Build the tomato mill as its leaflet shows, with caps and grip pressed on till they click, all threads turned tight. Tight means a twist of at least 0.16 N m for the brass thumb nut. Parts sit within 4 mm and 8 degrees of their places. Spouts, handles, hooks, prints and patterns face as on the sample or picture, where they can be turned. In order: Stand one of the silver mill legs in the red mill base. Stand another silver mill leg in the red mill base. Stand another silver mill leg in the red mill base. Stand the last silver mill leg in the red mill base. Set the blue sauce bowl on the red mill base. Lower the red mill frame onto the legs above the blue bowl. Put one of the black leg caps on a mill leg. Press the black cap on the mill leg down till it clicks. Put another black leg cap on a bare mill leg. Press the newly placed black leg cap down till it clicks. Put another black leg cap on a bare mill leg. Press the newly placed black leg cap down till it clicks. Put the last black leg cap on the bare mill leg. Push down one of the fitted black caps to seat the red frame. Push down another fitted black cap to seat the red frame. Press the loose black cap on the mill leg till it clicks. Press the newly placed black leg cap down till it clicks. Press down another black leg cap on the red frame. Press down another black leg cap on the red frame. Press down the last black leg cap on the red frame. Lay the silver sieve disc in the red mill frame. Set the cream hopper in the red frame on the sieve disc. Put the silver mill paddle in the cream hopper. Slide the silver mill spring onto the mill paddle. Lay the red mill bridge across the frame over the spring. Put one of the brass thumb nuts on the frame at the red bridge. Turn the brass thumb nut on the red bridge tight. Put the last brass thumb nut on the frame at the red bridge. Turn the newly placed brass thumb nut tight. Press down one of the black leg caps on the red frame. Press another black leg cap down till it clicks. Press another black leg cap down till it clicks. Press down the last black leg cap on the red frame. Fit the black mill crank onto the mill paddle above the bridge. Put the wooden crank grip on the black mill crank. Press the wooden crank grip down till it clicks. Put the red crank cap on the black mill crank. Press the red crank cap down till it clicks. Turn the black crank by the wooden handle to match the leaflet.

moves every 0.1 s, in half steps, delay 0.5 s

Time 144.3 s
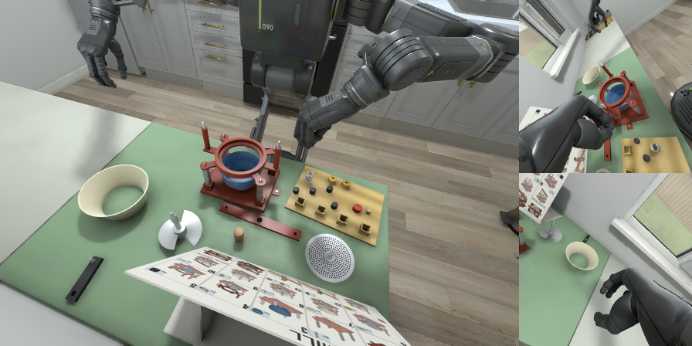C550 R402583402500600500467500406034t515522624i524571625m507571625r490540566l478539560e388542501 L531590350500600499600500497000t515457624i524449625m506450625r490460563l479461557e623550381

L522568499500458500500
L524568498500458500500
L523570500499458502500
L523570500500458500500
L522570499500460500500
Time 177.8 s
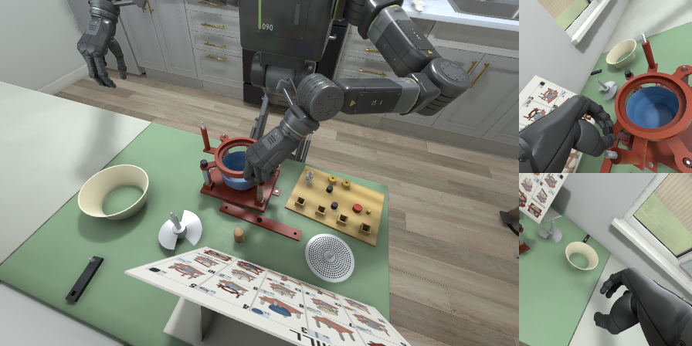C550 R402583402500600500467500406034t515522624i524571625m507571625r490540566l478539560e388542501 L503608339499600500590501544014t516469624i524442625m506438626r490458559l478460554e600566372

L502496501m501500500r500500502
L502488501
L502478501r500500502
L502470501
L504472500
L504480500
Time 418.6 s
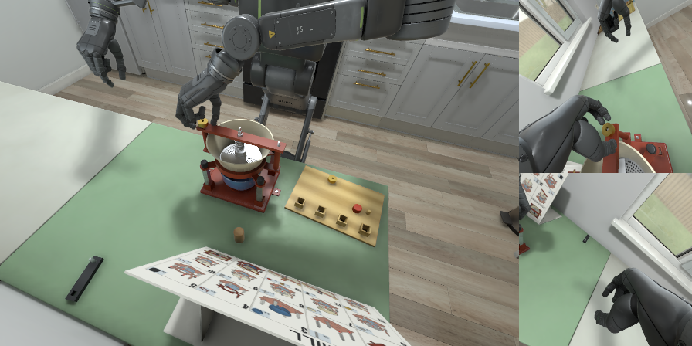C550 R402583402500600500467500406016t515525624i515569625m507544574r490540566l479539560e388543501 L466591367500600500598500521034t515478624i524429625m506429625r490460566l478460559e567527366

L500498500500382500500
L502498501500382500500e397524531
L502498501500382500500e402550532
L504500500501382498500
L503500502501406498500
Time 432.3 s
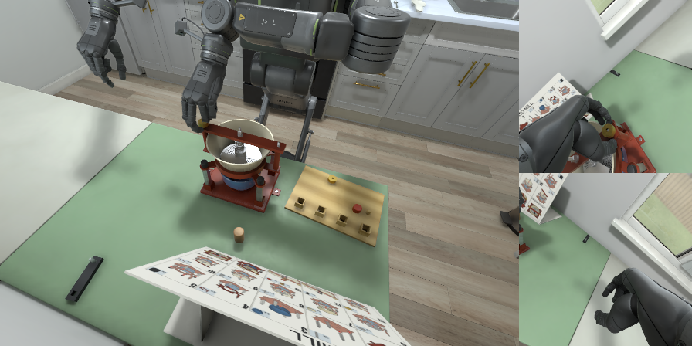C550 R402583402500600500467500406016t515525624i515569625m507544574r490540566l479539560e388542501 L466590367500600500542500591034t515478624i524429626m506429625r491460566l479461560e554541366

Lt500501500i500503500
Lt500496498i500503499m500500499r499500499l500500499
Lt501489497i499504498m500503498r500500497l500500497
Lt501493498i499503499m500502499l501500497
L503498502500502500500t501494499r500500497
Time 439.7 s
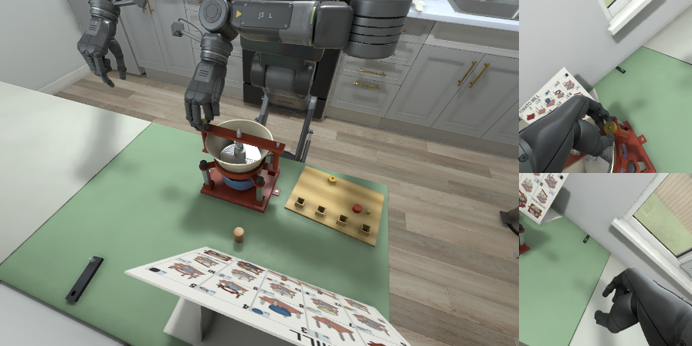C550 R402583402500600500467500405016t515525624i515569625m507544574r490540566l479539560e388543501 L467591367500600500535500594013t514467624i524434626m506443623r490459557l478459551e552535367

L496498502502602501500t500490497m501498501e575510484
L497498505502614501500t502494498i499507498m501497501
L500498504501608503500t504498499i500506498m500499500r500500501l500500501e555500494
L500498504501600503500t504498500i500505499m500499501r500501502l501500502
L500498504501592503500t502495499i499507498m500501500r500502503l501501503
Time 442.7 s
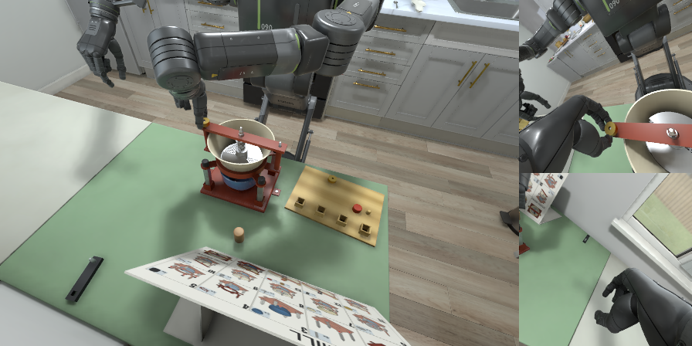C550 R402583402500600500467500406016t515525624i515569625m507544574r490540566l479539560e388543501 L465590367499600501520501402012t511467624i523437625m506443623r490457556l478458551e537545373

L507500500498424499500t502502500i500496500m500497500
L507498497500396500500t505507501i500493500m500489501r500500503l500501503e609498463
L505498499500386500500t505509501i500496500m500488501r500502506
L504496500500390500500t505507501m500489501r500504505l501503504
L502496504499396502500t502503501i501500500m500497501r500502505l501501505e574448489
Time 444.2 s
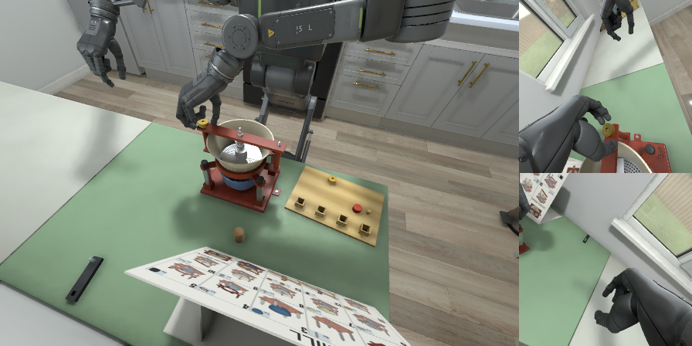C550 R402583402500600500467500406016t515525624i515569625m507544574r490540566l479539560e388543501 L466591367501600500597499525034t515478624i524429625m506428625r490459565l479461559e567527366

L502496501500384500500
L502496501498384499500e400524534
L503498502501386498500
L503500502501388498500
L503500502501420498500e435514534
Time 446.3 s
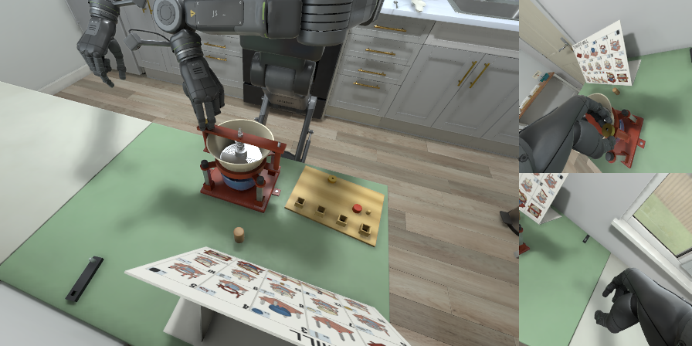C550 R402583402500600500467500406016t515525624i515569625m507544574r490540566l479539560e388542501 L466591367500600500448500585021t515472624i524436625m506436625r490460566l479461559e531534377

L503498502500618500500t498486496i499508498r500500497l500500498e596506460
L502498501499618502500
L500498500501616503500t493487496m501503499r500499497l500499498
L500496500502618501500
L498498503500616500500t496485496i499512497l500499498e574518486
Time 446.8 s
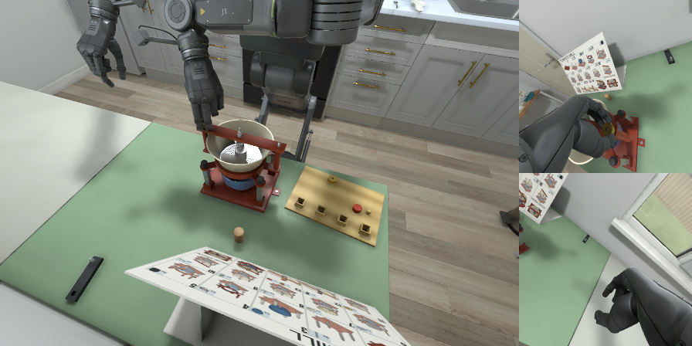C550 R402583402500600500467500406016t515525624i515569625m507544574r490540566l479539560e388542501 L466591367500600500477500597017t517469624i524436625m505438625r490460561l479460555e537533373

L499498502499606502500
L499498502501596503500i498514496r499499499l500499499
L498496503501568503500t501487496i498512497
L497496505501536503500t500489496i498511497m501498501r499498499
Lt503493498i499508498m501496502
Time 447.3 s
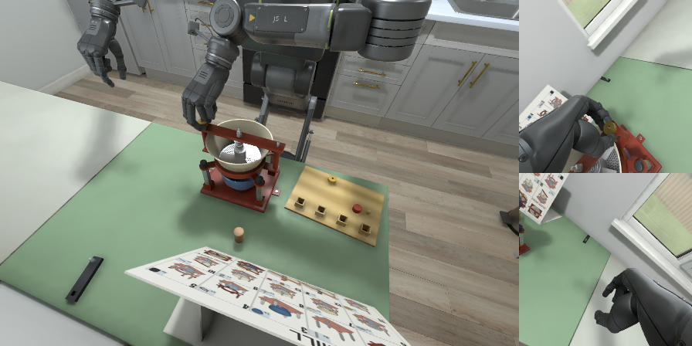C550 R402583402500600500467500405016t515525624i515569625m507544574r490540566l479539560e388543501 L467591366501600500567499574016t517469624i524434626m506442624r490459557l479459553e561536365

Lt505501500i500503499m500495502l500500499
Lt506499500m500499500r500500502l501501501
Lt504499500r500500501l500501501
Lt500498500i500501500l500500501
Lt499498500i500499500r500500499l500499499
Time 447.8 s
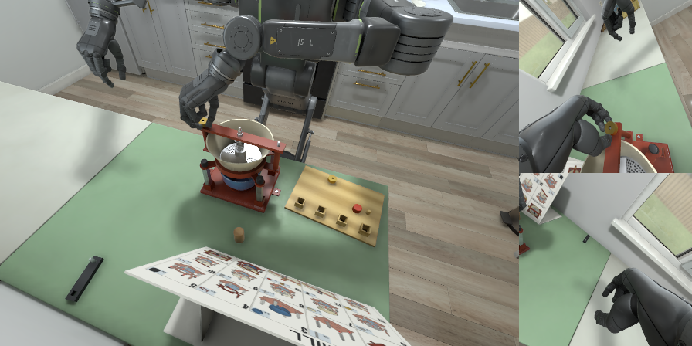C550 R402584401500600500467500406016t515525624i515569625m507544574r490540566l479539560e388543501 L466591366500600499598501517011t510466623i524436626m506443623r490458556l478458551e569540364

Lt500499499i500498500m500499500l500499499
Lt501501499i500497500m500498500
Li500497500m500497500
Lt503506500i500494500m500490500r500501502l501501502
Lt505508501i500496500m500489501r500500504l500501503
Lt507508501m500492501r500501503l501502505
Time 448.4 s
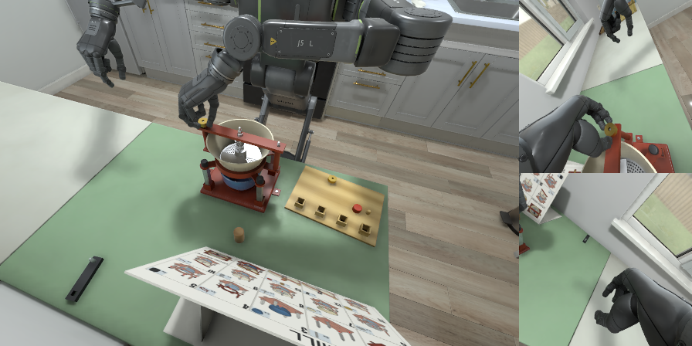C550 R402583402500600500467500406016t515525624i515569625m507544574r490540566l479539560e388543501 L466590366499600500599501516016t509469624i524435626m506441624r490458557l478458551e569540364

Lt504504501r500501506l500501503
Lt502500501l501502503
Lt500499500r500501505l501501503
Lr500500502l501501503
Lr500500502
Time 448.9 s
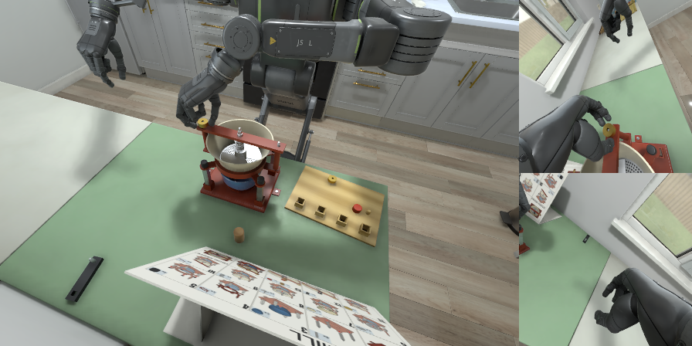C550 R402583402500600500467500406016t515525624i515569625m507544574r490540566l479539560e388543501 L466590367499600500599501516031t512476624i524429626m506430625r490458559l478459553e569540364

Ll500500502
Lt500499500i500502500m500501500
L503498502t500496500i500506500m500505500
L502500504
Lt500496500i500506500m500505500
Lt500496500i500506500m500505500
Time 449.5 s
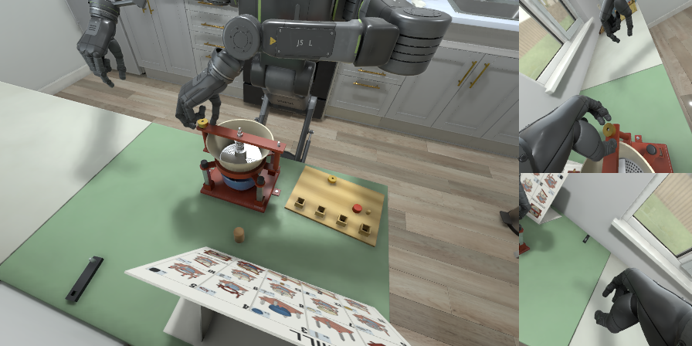C550 R402583402500600500467500406016t515525624i515569625m507544574r490540566l479539560e388543501 L466590367499600500599501516033t515477624i524429626m506429625r490460566l479461559e569540364

L503498502t500496500i500506500m500505500
Lt500496500i499501499m500505500
Lt500499500i499503499m500501500
Lt500493498i499506498m500503498r500500499l501500499
L503498502501502498500t501487496i499509498m500506497r500500497l501500497
L502498501500518500500t501486496i499509498m500507497e497500501
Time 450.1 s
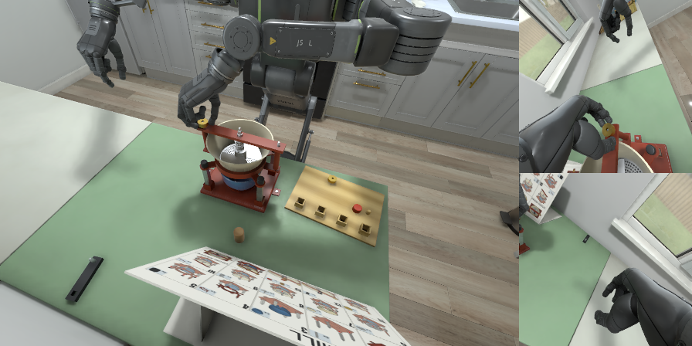C550 R402583402500600500467500406016t515525624i515569625m507544574r490540566l479539560e388543501 L466591367499600500599501516022t515473624i524436626m506435625r490460566l478461560e569540364

L502498501500536500500t501486496i498509497m500507497r500500497
L503498499500548500500t501486496i498509497m499507497r500500497l501499497
L502498501500552500500t500485496
L502498501500554500500t498484495i498510497r500500497
L503498502499554502500m500507498r500500497l500500498
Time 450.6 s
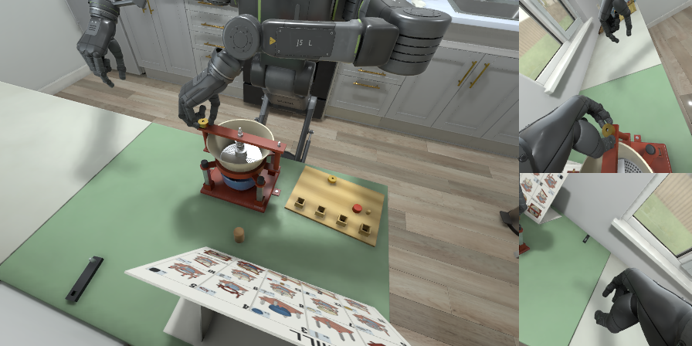C550 R402583402500600500467500406016t515525624i515569625m507544574r490540566l479539560e388543501 L466591367500600500599500515018t515470624i524439626m506437625r490460564l479461558e569540364

L503498499499554502500t496484495l500500498
L503498499500554500500r500499497l500500498
L503498499500552500500
L503498499500554500500t493485495l500499499e455506508
L503498499500554500500
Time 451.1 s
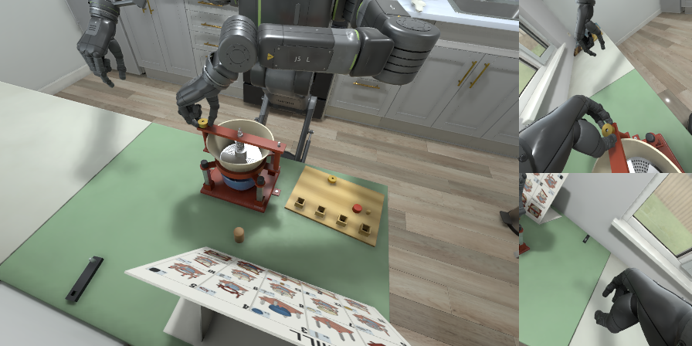C550 R402583402500600500467500406016t515525624i515569625m507544574r490540566l479539560e388543501 L466591367500600500597500476016t519470624i524439626m505439624r490460560l479460555e567544364

L502498501500554500500t489486495r499499499l500499499
L502498501500552500500i500503499m501509496l500499499
L500498500499550502500
L498498499497536501500t497486496i500503499r500498499
Lm499508497
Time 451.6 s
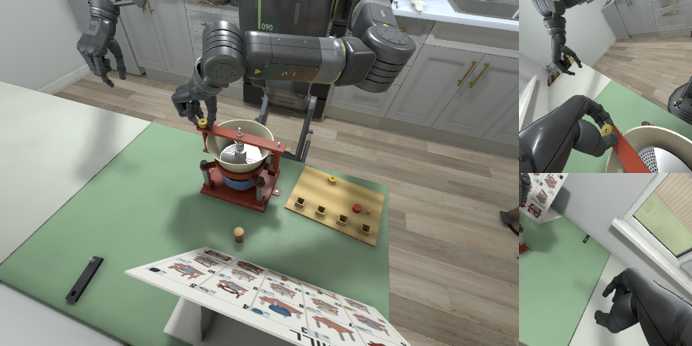C550 R402583402500600500467500406016t515525624i515569625m507544574r490540566l479539560e388543501 L466591367500600501578500437014t522468624i524441625m505438625r490459557l479460552e559549365

L498498499498504499500i499503499
Lt497490497i499503500m499508498
hold
Lm500508497
Lt497490497i500504499m500509497
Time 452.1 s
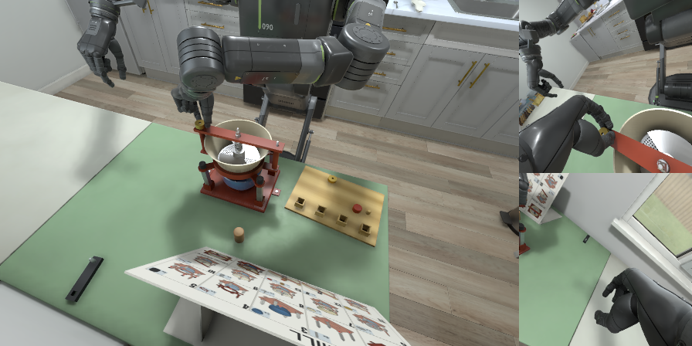C550 R402583402500600500467500405016t515525624i515569625m507544574r490540566l479539560e388543501 L467591367500600501550501413005t519463623i523448623m507439624r490457556l478459551e548550368

Lt496492497i500502499m499507497r500501501l500500501
Lt496501500i501494501m499500499r500502503l501501503
Lt495512501i502486501m500492500r500501505l501502507
Lt495515501i502486501m500490500r500502506l500502505
Lt494516502i500487501m500490501r500501504l500501503
Lt494512501m500495501r500500502l500500502
Lt495508500r500500502
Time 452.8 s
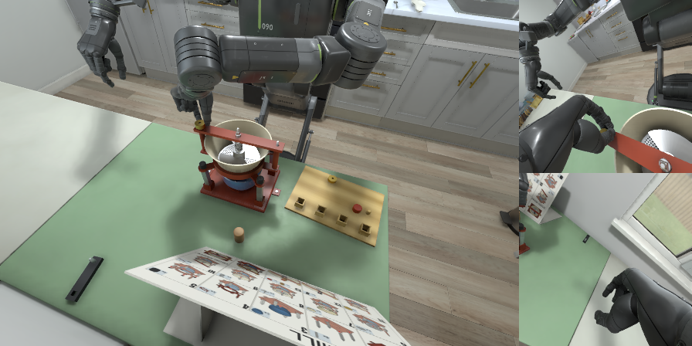C550 R402583402500600500467500406016t515525624i515569625m507544574r490540566l479539560e388543501 L467590368500600501549501413000t521460623i523449624m507441625r490457556l478458551e547549369

Lt497506500r500500502
Lr500500502l501500502
Lt499501501r500500502
Lt501497501
Lt502495500r500501501
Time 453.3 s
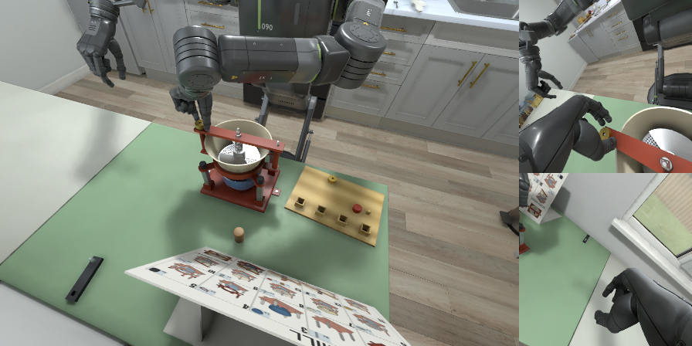C550 R402583402500600500467500406016t515525624i515569625m507544574r490540566l479539560e388543501 L466590367500600500549500413030t515476624i524432625m506430625r490459562l478461557e547549369

Lt502495500
L502496501t502499500i500497500m500498500
L499496497t502500500
L494496494
L496496495500494500500
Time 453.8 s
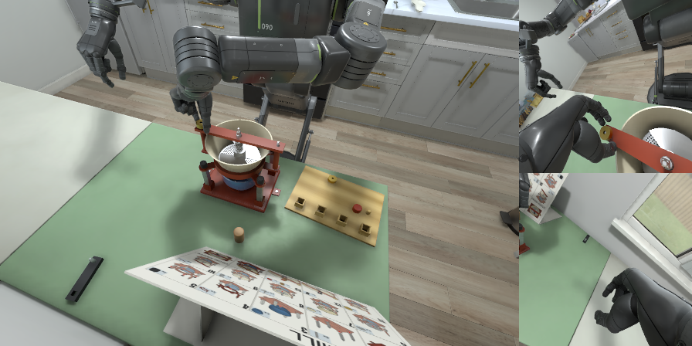C550 R402583402500600500467500406016t515525624i515569625m507544574r490540566l479539560e388543501 L466591367500600500549500413035t513481625i524431626m506430626r490459565l479461560e547549368

L499498497500484500500
L503498499500452500500e550498483
L503498499499422502500
L504496500499402502500
L503496502499398502500e579472485
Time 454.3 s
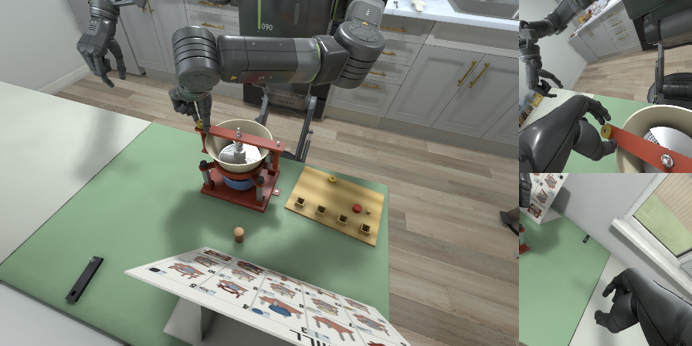C550 R402583402500600500467500406016t515525624i515569625m507544574r490540566l479539560e388543501 L466590366500600500549500413035t515478625i524428626m506428626r490460566l479461560e546549369

L502496504502402501500
L500496507501406503500t503500500
L502496508501432503500t506500500
Lt509500500
L502500508502490501500t512500500
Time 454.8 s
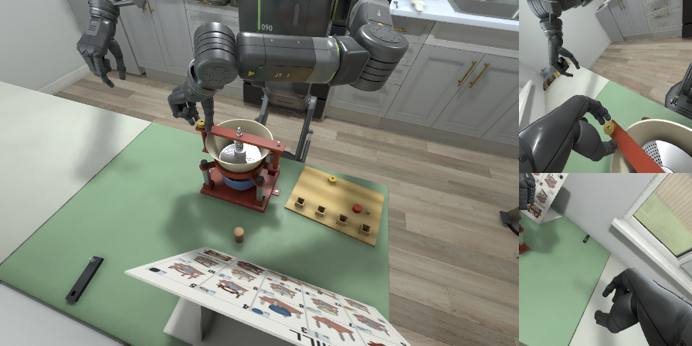C550 R402583402500600500467500406016t515525624i515569625m507544574r490540566l479539560e388543501 L465591365501600500582499443035t514478625i524428626m506428626r490460566l479461560e558548365

Lt513500501
Lt515500501
Lt510497501i500504500m500505500
L501502514t508491501i500506500m500506500
L500504519501500498500t507495501
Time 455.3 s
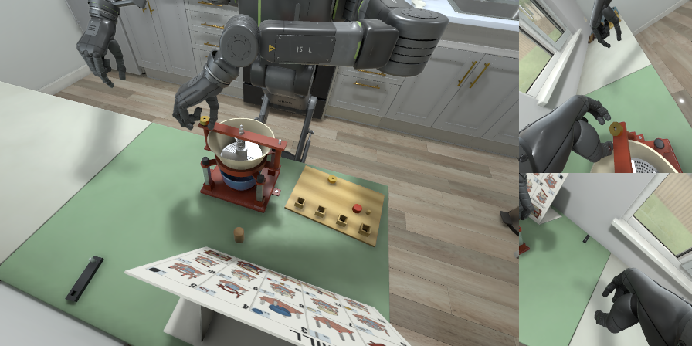C550 R402583402500600500467500406016t515525624i515569625m507544574r490540566l479539560e388543501 L465590365500600499600500501035t507478624i524428626m506428626r490460566l479461560e568540364

Lt507495501i500506500m500506500
Lt508497501m500503500
L501502510t509487497i499506498m500506497r500500499l500500499
Lt511472491i498513496m499513495r500500497l500500497
Lt511470489i498514495m499514494
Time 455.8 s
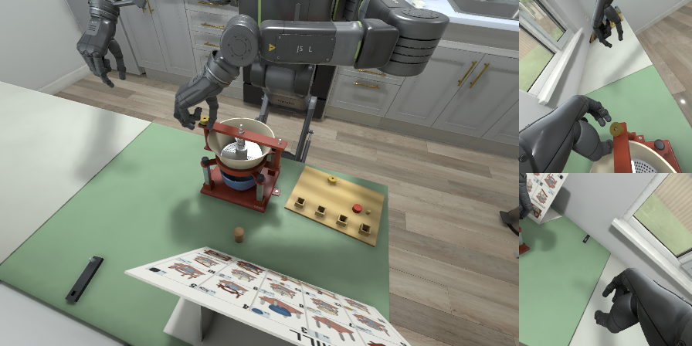C550 R402583402500600500467500406016t515525624i515569625m507544574r490540566l479539560e388543501 L465590365499600500600501502026t508474624i524432626m506433626r490460566l479461560e568540364

L504500509t508482493i499509497m500509497r500500497l501500497
L504500512t506513505i501496502m501493504r500500502l500500502e500492500
L508500514t507515505i501495502m501493503r500500502l500500502
L509500517t507516505i502494502
Lt510513504r500500502l500500501
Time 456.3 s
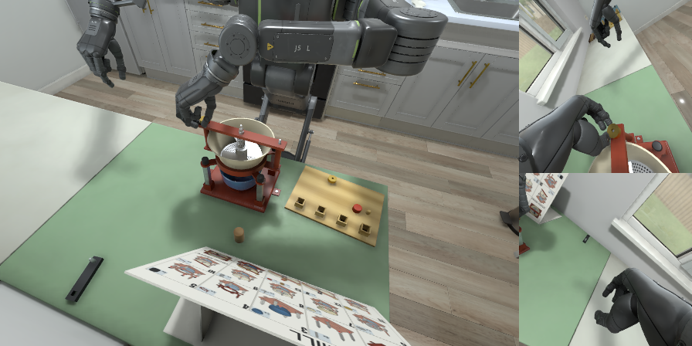C550 R402583402500600500467500406016t515525624i515569625m507544574r490540566l479539560e388543501 L465591366500600500600500502000t510458621i522442624m506444622r490460564l479461558e567540364

Lt511514504i500499500
Lt513515504i499501500
Lt515516503
Lt516516503
Lt517517503
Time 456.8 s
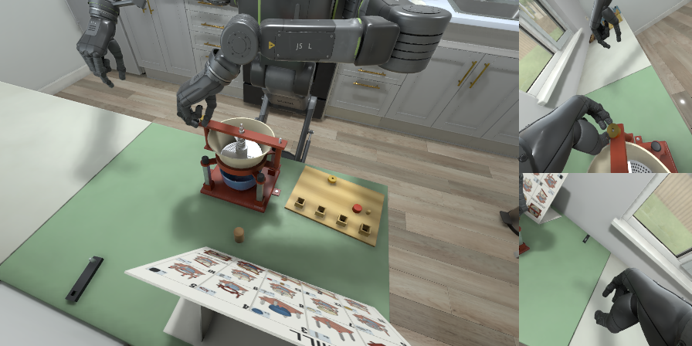C550 R401584402500600500467500406016t515525624i515569625m507544574r490540566l479539560e388543501 L465590367499600500600501502008t508461622i524438626m507439625r490460565l479461559e568539364

Lt517518503
L509506512503504499500t518518503
L509506512503518499500t519519503
L509508512502534497500t519519503
L507508511502542497500t519519503
L507508511502544497500t519518503
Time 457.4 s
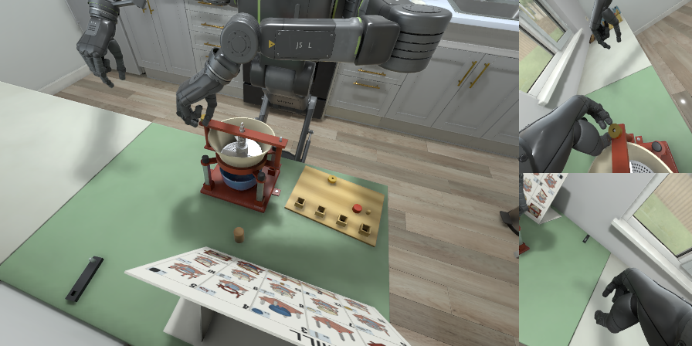C550 R402584402500600500467500406016t515525624i515569625m507544574r490540566l479539560e388543501 L465590367499600499600501502010t510464623i523438626m507439625r490460566l478461559e568539364

L507506511501544498500t517515502
L508506510503540499500t505499500i500503499m500502499r500500499
L508506510503526499500t502489497i500505498m500504498r500500497l501500498
L507504509t502486497
Li499506498m499503499r500500497l501500497
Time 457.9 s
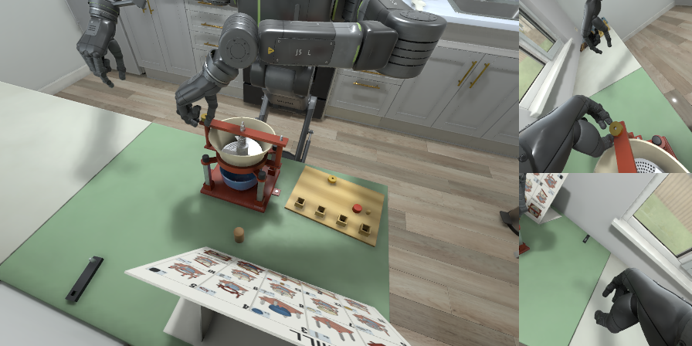C550 R402584402500600500467500406016t515525624i515569625m507544574r490540566l479539560e388543501 L465590366499600499599501485015t513469624i523438626m507438625r490460566l478461559e567542364

Lt503491498i499507499m499502500r500500497
Lt503495499i499506499m500501500l500500498
Lt501498499i500502499r500500499l501500500
Lt500501500i501499500m501499500r500500502l500500501
Lt500502500i501498500m500498500r500500502
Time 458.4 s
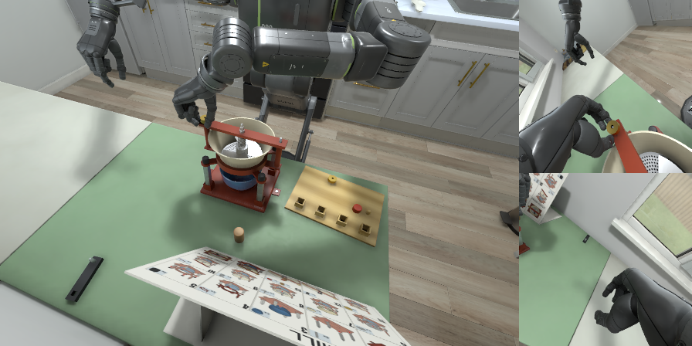C550 R402583402500600500467500406016t515525624i515569625m507544574r490540566l479539560e388543501 L465590367499600500592501460012t513467624i524438625m507442623r490460564l479461558e564546364

Lt502502500i500498500m500497500l500500501
Lt503503500i500498499m500496500
Lt504504500i500496499m500494500
Lt505510502i500494500m500488502r500500501l500500501
Lt507512502m500486503r500500502l500500502
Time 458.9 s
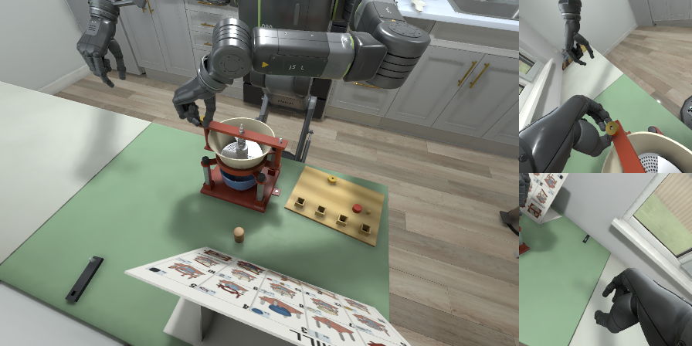C550 R402583402500600500467500406016t515525624i515569625m507544574r490540566l479539560e388543501 L465591367499600500592501461010t510465623i524437626m507443623r490460563l479461556e564546364

Lt509513502m500491502
Lt510510501m500498501
Lt511508501r500499501l500500501
Lt511506501
Lt512505501
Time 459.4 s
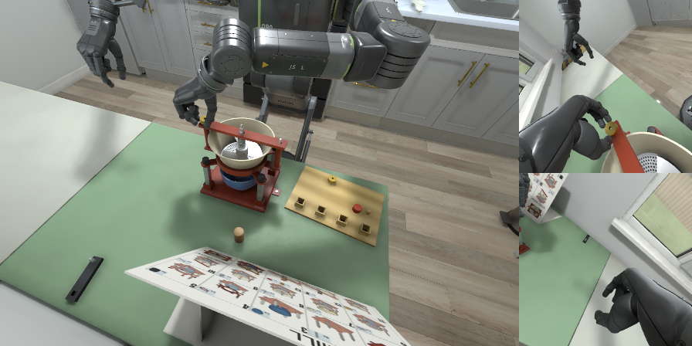C550 R402583402500600500467500406016t515525624i515569625m507544574r490540566l479539560e388543501 L466591367499600500592501460023t509471623i524432625m506434624r490460564l479461558e564547364

Lt512504501
Lt513503501
Lt513502501
hold
L508500510t513501500
L515498518501500498500t514501500
L521496524t514501500
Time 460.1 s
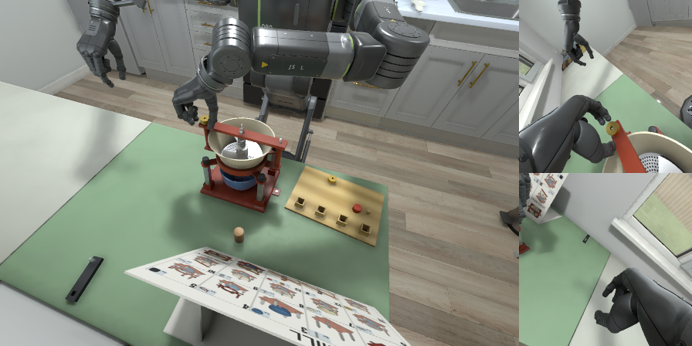C550 R402584402500600500467500406016t515525624i515569625m507544574r490540566l479539560e388543501 L465590367499600500592501460036t512480624i524430625m506429626r490460566l479461560e564546364

L517498522t514501500
L513500517t516502501
Lt518503501
Lt519503501
Lt517501501i500501500m500502500
Lt508496501i500505500m500506500
Lt506495501
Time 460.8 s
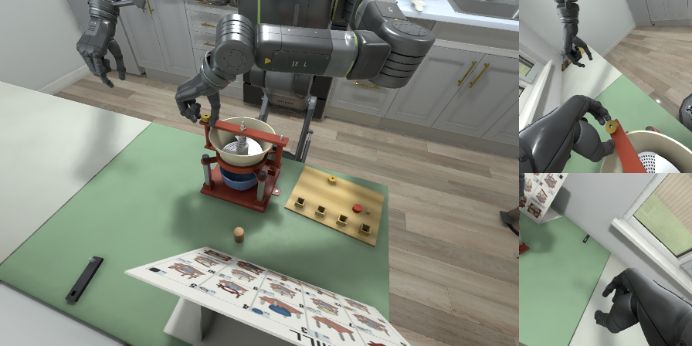C550 R402584401500600500467500406016t515525624i515569625m507544574r490540566l479539560e388543501 L467590368499600499592500460032t511477624i524430625m506429626r490460566l479461560e566546364

Lt506494500i500505500m500506500
Li500502499m500502499
Lt510491498i500504499m500503498r500500499l500500499
Lt510488498i499506499m500505498r500500498l500500498
Lt510486498i499506499r500500497l500500497
Lt510486498i499507499m500506499
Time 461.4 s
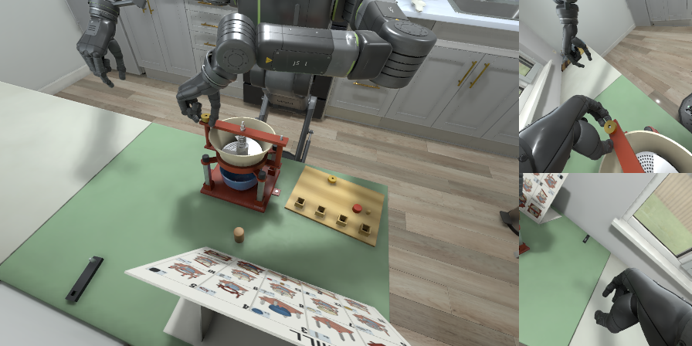C550 R402583402500600500467500406016t515525624i515569625m507544574r490540566l479539560e388543501 L468590369499600499591500460026t507475624i524433626m506434626r490460566l479461560e566546364

Lt511487498i499507498m500506498r499500498l501499498
Lt511487497i499508498m500507498r499499498
Lt511486497i499508498m500508497r500499498l500499498
L506500506t511486497i499508498r500499497
L505502503t511486497i499509498m499509497l500500498
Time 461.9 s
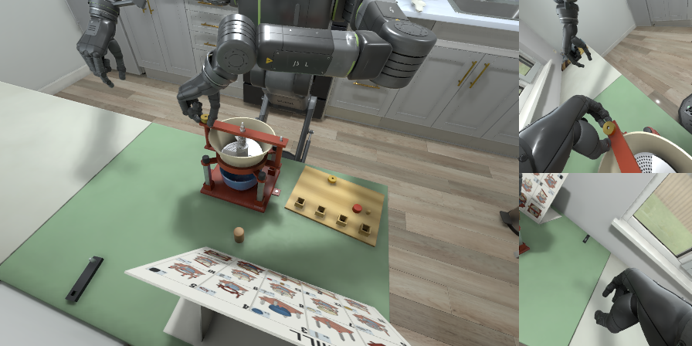C550 R402584402500600500467500406016t515525624i515569625m507544574r490540566l479539560e388543501 L467590369499600500592500460020t505470623i524435626m506435625r491460564l478461557e566546364

L504502500t511489498i499508498m499508498r500500497l500499498
L503502499t511493499i499506498m499506498r500499497
L503502499t510497500i499504499m500504499l500499498
L502502497t510499500i500503499m500503498e495494501
L502504497t510500501i500502500m500502499l501500500
